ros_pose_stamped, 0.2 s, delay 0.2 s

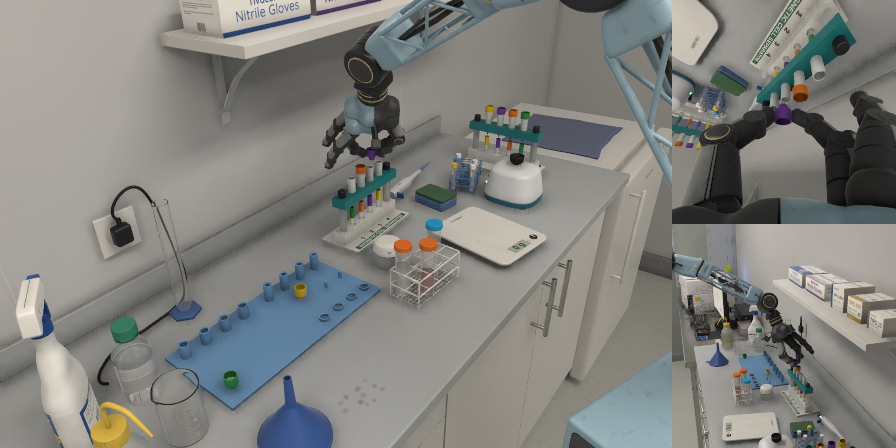R 860 62 1117, 44 -26 -86, 53 84 2, 18, tips 0 -23 175, 30 95 177, 0 18 178, -30 100 175. Base. Camera -105 710 1592, 76 -43 -50, -52 -85 -5
pose: {position: {x: 0.8597, y: 0.0624, z: 1.1175}, orientation: {x: 0.271, y: 0.926, z: -0.066, w: 0.256}}
gripper: {position: 0.0182}
thumb: {thumb_x: 0.0000, thumb_y: -0.0234, thumb_z: 0.1753}
index: {index_x: 0.0303, index_y: 0.0946, index_z: 0.1766}
middle: {middle_x: 0.0000, middle_y: 0.0181, middle_z: 0.1778}
ring: {ring_x: -0.0303, ring_y: 0.0999, ring_z: 0.1747}
base: {forward: 0.0000, left: 0.0000, turn_left: 0.000}

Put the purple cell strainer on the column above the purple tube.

pose: {position: {x: 0.8845, y: 0.0515, z: 1.1016}, orientation: {x: 0.276, y: 0.925, z: -0.063, w: 0.255}}
gripper: {position: 0.0033}
thumb: {thumb_x: 0.0000, thumb_y: -0.0143, thumb_z: 0.1725}
index: {index_x: 0.0303, index_y: 0.0945, index_z: 0.1767}
middle: {middle_x: 0.0000, middle_y: 0.0040, middle_z: 0.1727}
ring: {ring_x: -0.0303, ring_y: 0.0998, ring_z: 0.1747}
base: {forward: 0.0001, left: 0.0000, turn_left: 0.000}
